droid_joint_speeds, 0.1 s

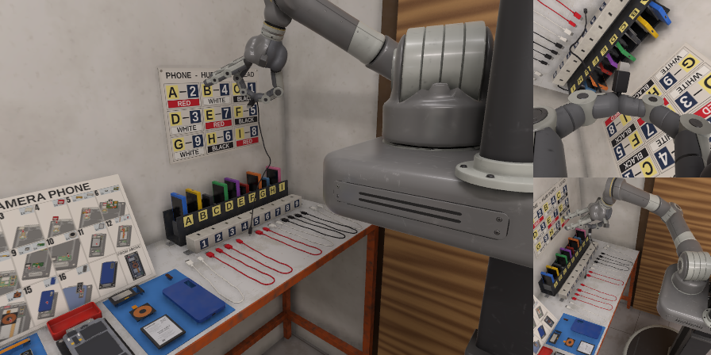R joints 71 95 123 119 125 -126 -132, 592 -126 1231, 48 0 -88, 69 62 37, 0, tips 0 -14 158, 30 127 155, 0 4 158, -30 127 155. Torso joints 891. Base. Camera -108 535 1267, 68 -68 -27, -72 -70 -4

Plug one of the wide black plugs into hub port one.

[0.16, -0.20, -0.22, 0.04, -0.15, 0.47, -0.24, 1.00, 0.000, 0.000, 0.000, 0.000, 0.000, 0.000, 0.000, 0.000, 0.000, 0.000, 0.000, 0.000, 0.030, 0.000, 0.000, 0.00]
